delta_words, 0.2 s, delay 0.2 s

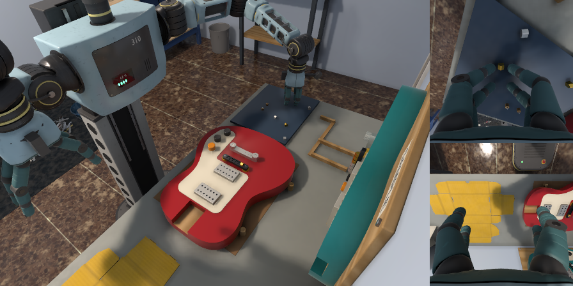R -304 363 298, 0 100 0, 60 0 80, 112, tips 19 -66 131, 19 66 131, -19 66 131, -19 -66 131. L 250 656 876, -2 100 1, -16 1 -99, 19, tips 19 18 131, 19 -17 131, -19 -18 131, -19 18 131. Base. Camera 684, -5 71 71, 100 7 0

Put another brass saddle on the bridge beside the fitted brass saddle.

R right 0t500500500i500500500m500500500r500500500 L down 6 tipaway 0 open 1t500500500i500499500m500499500r500500500 B500500500
